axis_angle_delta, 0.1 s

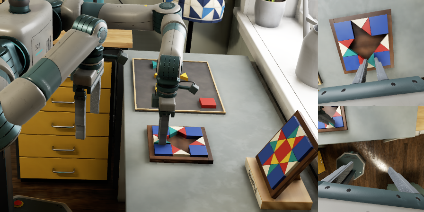R 380 -352 227, 0 0 -100, 0 -100 0, 128. L 557 -80 36, 0 0 -100, 22 -97 0, 27. Camera 706 -1547 967, -10 87 -48, 98 16 8

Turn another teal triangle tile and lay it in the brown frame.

right position: 0.0 0.0 0.0; rotation: -0.27 -0.96 0.08 0.1
left position: 0.0 0.1 0.0; rotation: -0.77 -0.64 0.00 0.4; gripper: 4.2
